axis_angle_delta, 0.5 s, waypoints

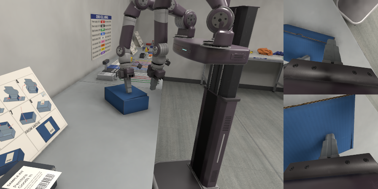R 409 -30 100, -14 32 -94, -38 86 34, 0. L 280 6 132, 4 -23 -97, -41 88 -22, 0. Base. Camera 547 993 478, -19 -91 -36, -98 18 6

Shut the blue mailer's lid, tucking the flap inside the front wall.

right position: -0.1 0.1 -0.8; rotation: -0.81 0.31 -0.49 0.1
left position: -0.5 1.3 0.2; rotation: 0.84 0.54 0.06 0.2
base: 0.0 0.0 0.0
